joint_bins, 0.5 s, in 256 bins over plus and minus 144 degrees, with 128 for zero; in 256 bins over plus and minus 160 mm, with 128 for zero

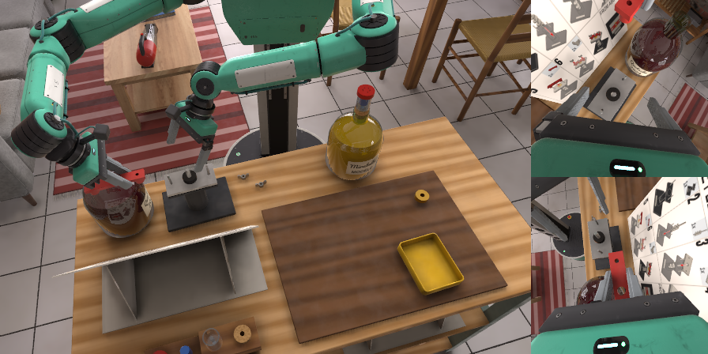R joints 84 54 -77 72 -67 95 -85, 656 -379 271, -12 46 -88, 96 27 0, 26. L joints 96 -5 -100 85 -103 56 49, 551 -260 228, 28 -41 -87, -76 -65 6, 110. Torso joints 697. Base. Camera 1185 -40 975, -59 -2 -81, 2 100 -4

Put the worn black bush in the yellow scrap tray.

128 128 128 128 128 128 128 0 130 126 123 128 126 126 133 255 128 128 128 128
